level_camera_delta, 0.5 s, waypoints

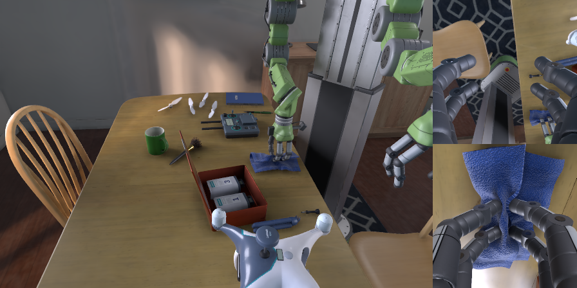R 237 635 893, 0 100 1, 21 1 -98, 7, tips 18 -11 147, 18 12 147, -18 11 147, -18 -11 147. L 415 381 460, -1 100 0, -100 -1 10, 67, tips 18 41 146, 18 -41 147, -18 -42 147, -18 42 146. Camera 672, 0 54 84, 100 0 0

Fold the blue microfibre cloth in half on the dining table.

R500500500500500500504t500496499i500500499m500504499r500497499 L500500500500500500501t500500500i500500500m500500500r500500500
